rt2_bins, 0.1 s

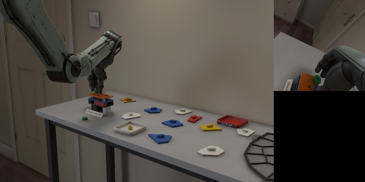R 656 314 105, 0 0 -100, 29 96 0, 33, tips 19 32 148, 30 86 150, 7 83 149, -13 50 71. Camera -401 -961 499, 70 68 -24, 69 -72 -1

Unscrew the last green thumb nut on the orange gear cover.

0 128 128 128 128 128 128 172 129 127 128 128 128 128 128 126 128 128 128 129
